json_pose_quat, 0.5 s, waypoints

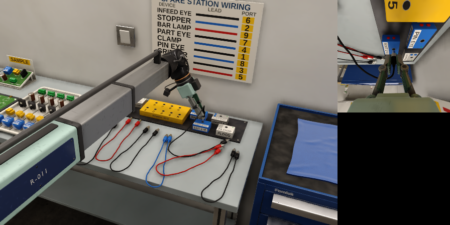R 959 -154 78, 3 -51 -86, 100 7 -1, 13. Base. Camera -130 -475 753, 79 33 -52, 39 -92 1
{"arm": {"position": [0.959, -0.154, 0.078], "rotation": [0.190, 0.658, 0.705, -0.182], "gripper": 0.013}, "base": [0.000, 0.000, 0.000]}

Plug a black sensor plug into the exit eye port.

{"arm": {"position": [0.959, -0.154, 0.058], "gripper": 0.000}}
